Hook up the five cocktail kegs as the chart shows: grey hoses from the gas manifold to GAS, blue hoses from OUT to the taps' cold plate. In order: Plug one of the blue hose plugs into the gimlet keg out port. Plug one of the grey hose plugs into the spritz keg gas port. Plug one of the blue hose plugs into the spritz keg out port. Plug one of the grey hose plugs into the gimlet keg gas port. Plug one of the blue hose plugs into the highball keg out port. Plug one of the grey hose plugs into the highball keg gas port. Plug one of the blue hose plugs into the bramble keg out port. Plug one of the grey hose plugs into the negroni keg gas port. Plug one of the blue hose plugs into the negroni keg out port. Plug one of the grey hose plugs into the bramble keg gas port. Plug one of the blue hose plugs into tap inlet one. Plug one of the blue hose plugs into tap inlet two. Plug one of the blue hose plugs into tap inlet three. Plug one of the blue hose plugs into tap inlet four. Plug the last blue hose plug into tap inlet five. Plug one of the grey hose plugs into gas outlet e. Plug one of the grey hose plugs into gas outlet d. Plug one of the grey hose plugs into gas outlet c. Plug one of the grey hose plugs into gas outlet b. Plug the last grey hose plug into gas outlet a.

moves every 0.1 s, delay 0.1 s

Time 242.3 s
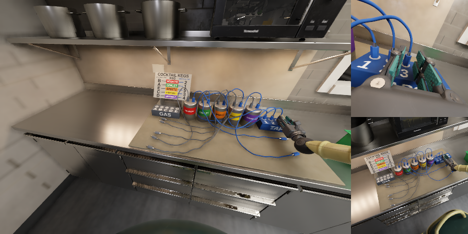C537 R686625406521501598598496479029e684558250

R491493465494502488500e511530444
R493492470493503487500e508536449
R494492477492503486500e505536457
R494494481491503486500e503537464
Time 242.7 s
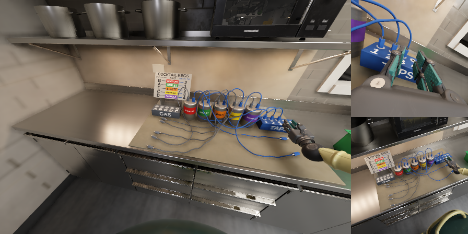C537 R683623393526507596594476476029e688572229

R495493483491502487500e500541468
R496493484490502487500e498541470
R496494485489501487500e498534477
R495494486487500487500
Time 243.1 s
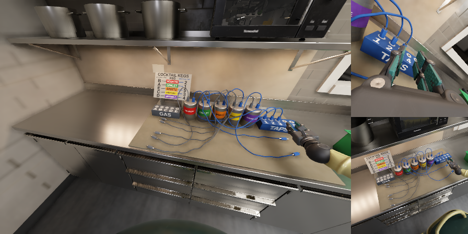C537 R681620386531516594587456479029e688588217

R496496486486499487500
R496495487485498488500
R496496487484498489507
R496497489484497490500
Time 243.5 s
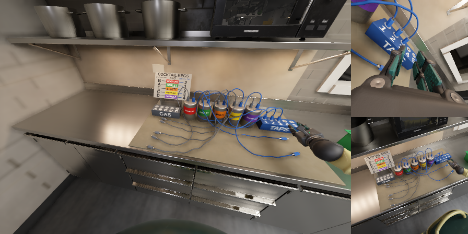C537 R680619380533531589578438493034e687592212

R496498490484495491500
R496499490483494492500
R496499491483493493500
R496499492483492494500
